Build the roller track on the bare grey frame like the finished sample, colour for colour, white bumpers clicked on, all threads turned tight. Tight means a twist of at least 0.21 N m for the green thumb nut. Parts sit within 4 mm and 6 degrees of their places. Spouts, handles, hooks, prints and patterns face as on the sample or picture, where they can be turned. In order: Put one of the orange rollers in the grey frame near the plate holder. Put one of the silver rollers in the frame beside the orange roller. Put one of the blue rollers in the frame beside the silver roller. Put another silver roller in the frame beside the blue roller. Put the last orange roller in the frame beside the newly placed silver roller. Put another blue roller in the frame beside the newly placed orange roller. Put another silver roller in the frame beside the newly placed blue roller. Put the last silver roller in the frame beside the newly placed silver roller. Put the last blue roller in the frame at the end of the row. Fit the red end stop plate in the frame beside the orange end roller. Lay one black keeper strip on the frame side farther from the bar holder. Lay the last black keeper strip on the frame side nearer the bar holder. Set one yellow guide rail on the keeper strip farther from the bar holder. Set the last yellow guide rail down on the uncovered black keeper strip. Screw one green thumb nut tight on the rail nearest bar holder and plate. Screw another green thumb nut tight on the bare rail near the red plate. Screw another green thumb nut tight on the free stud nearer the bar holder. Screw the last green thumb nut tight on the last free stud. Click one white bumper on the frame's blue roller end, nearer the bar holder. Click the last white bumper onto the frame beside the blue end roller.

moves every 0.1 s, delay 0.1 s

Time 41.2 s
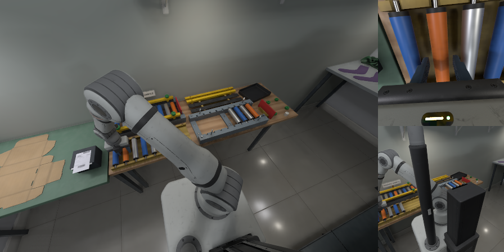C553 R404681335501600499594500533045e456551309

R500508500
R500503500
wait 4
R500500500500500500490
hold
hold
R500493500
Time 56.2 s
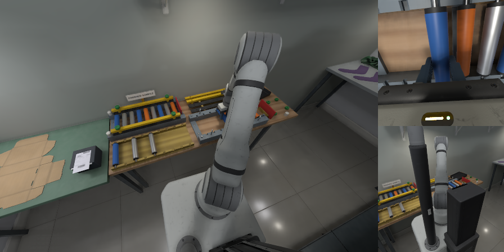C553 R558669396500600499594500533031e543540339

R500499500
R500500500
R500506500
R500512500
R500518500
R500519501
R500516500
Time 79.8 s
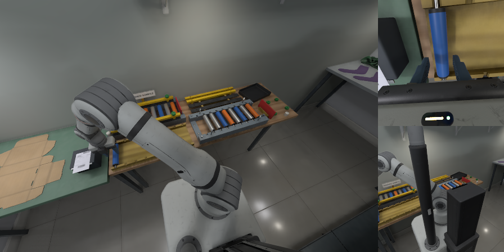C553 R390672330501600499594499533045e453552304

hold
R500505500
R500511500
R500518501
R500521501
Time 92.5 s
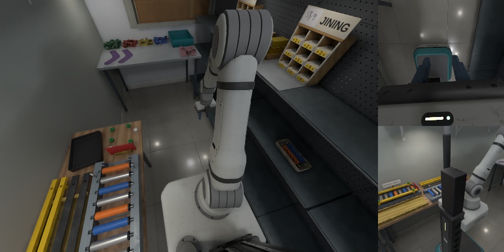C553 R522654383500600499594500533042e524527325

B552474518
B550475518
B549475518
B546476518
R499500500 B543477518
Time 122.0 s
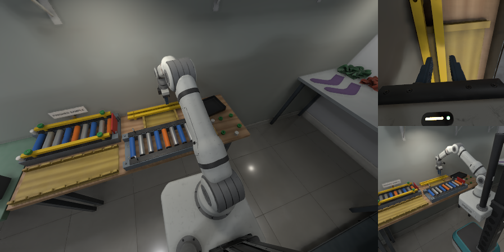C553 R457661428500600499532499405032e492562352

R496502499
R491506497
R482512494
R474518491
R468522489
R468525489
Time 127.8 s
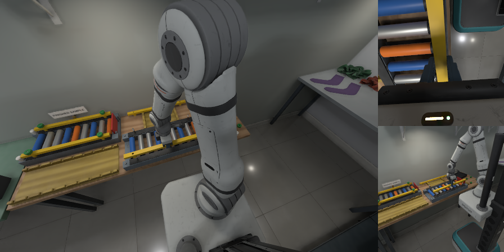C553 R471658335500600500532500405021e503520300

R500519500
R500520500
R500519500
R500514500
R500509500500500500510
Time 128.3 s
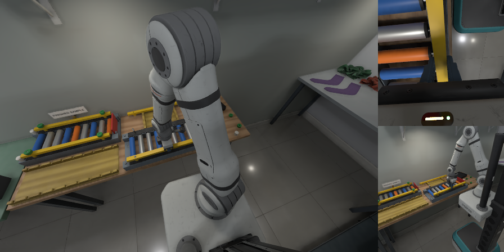C553 R471668335500600500532500405021e496525307

R500504500
hold
hold
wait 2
R501494500
R500487501
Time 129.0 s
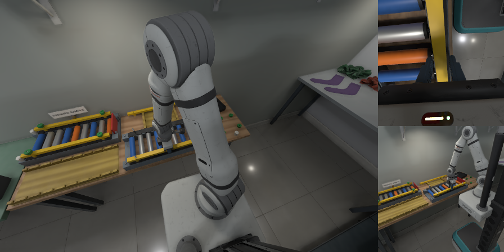C553 R470669336500600500532500405031e496525308

R499478508
R498474518500500500540
R496482533500500500540
R494494545500500500540
R492501553500500499540
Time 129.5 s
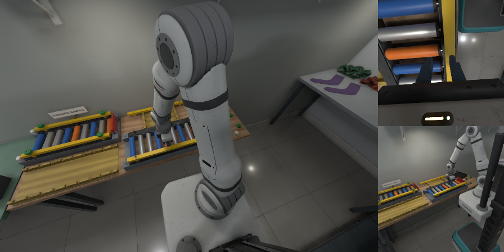C553 R469659346500600500532500405038e500523308

R493502554500500500540
R493501552500500500540
R493501552500500500540
R493501553501500500533
R493502553501500500500
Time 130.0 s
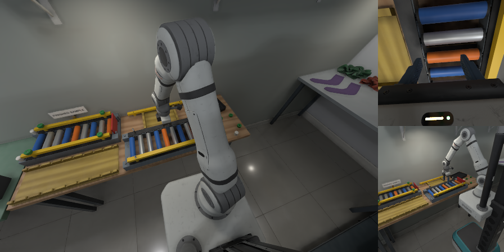C553 R465660373500600499532499405083e497532324

R494501552
R493501552
R493501552
R493502552500500500500
R493502553
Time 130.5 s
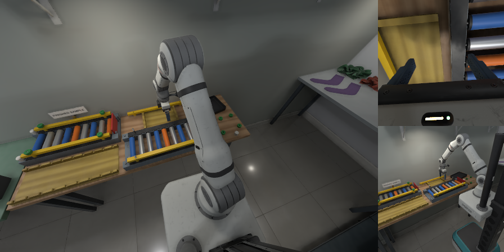C553 R461660401500600499532499405103e494545339

R493501552
R494501548
R494501541
R496501530
R498500519
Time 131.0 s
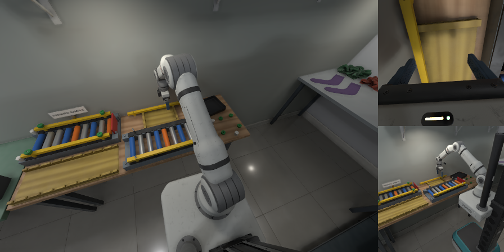C553 R457661426500600499532499405103e492562352

R499499508
hold
hold
hold
R496502499
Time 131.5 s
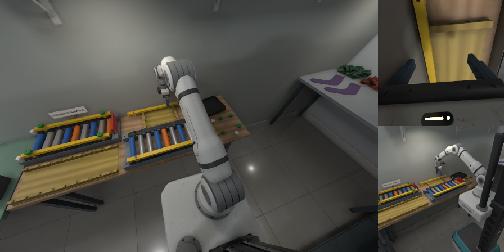C553 R457661429500600499532499405103e491563353

R491506497
R482513494
R475518491
R468523489
R468525489
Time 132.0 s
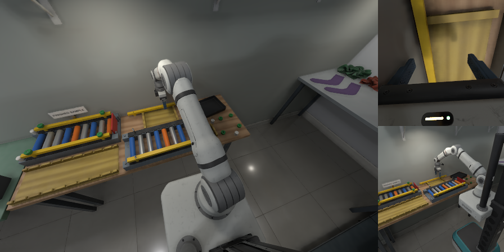C553 R448667426500600499532499405103e485568353

R476525492
R487523496
R496518499
R499512499
R500506500
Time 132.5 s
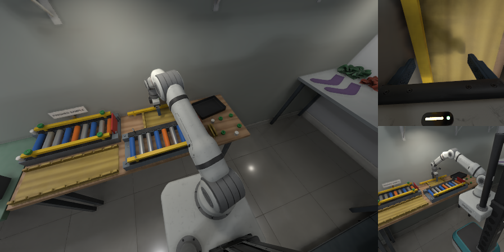C553 R440679423500600499532499405103e480575354

hold
hold
R500499500500500500460
R500499500500500500460
R500500500500500500460
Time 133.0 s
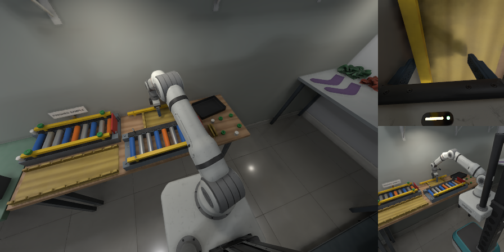C553 R440680423500600499532499405097e480575354

R500500499500500500460
R501500499500500500460
R501500499500500500460
R500500500500500500460
R500500500500500500460
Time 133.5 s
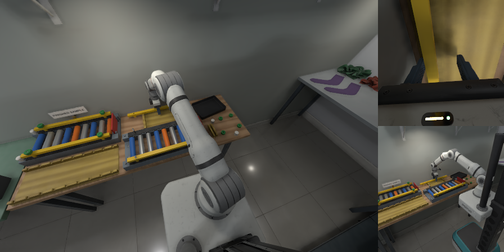C553 R440680423500600500532500405052e480575354

R500500500500500500466
hold
hold
hold
hold
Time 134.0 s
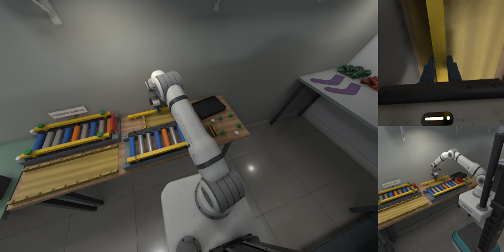C553 R440680423500600499532500405021e480575354

hold
R500494499
R500486499
R500472500
R500460500
R501451498
R502449494
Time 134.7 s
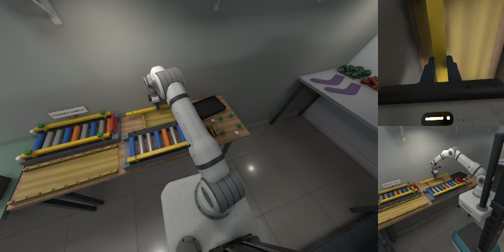C553 R440670423500600500532500405021e482570352

R507459480
R512472464
R516485453
R517494450
R517499449
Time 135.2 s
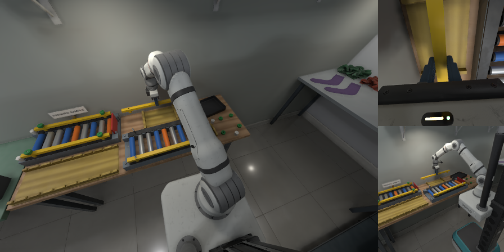C553 R444652410500600500532500405021e487550340

R517500449
R516500453
R514501459
R509504473
R505507485
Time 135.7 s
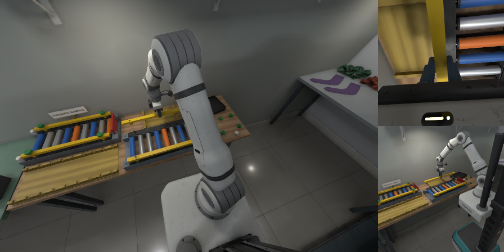C553 R454653384500600500532500405021e493534324

R502506495
R501502499
hold
hold
R499502500
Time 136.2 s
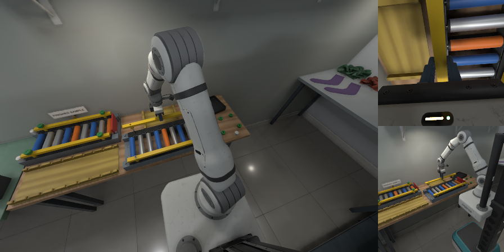C553 R455654381500600500532500405021e493534324

R499506500501500499500
R500509500
R500510500501500500500
R500514500
R500518500
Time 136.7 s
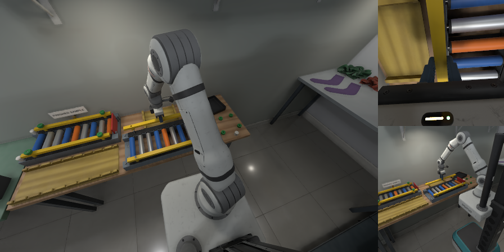C553 R454660382500600501532501405021e491536326

R500520500
R500519500
R499517500
R499517500500500499510
R499518500500500499509
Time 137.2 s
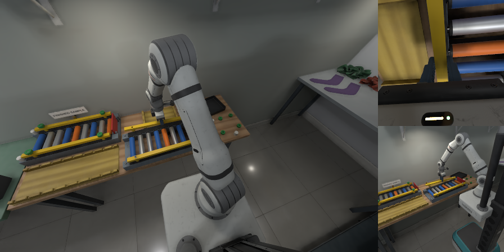C552 R454665382500600501531501405022e489539330

hold
hold
hold
hold
hold
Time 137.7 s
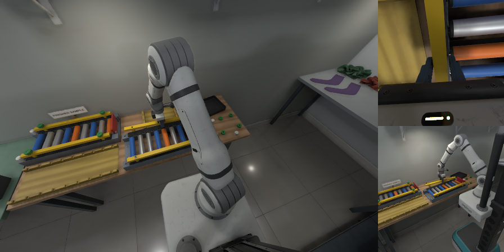C553 R454669382501600501531500405031e488541331

hold
hold
hold
hold
R495499498500500500505
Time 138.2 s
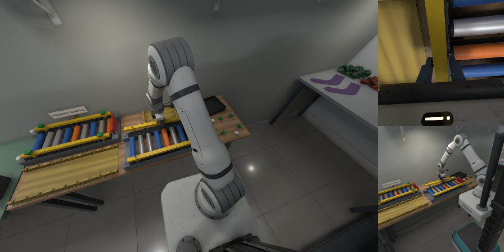C553 R454669381501600501531500405031e488541331

R489497496
R479496492499500501500
R471495490499500502500
R465494488499500502500
R461493487499500502500
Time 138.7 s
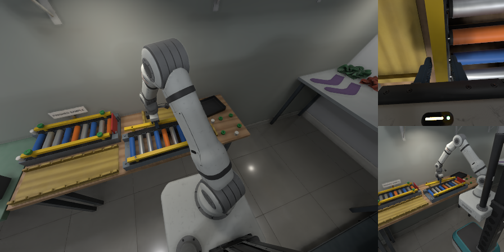C553 R443667377499600500531500405036e483541328

R461493486499500503500
R461493487499500503500
R463493487499500502500
R467494488499500502500
R476495491499500502500
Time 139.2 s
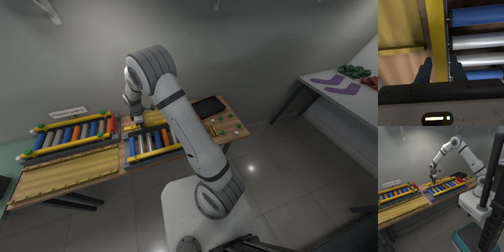C553 R423663371495600498531500405036e476543324

R485496495
R493498498
R497500499
hold
R500500500500500500477
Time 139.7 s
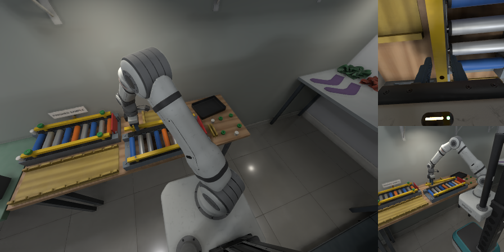C553 R419662369494600497532499405036e474544323

hold
hold
hold
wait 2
R500502500
R500504500500500499500
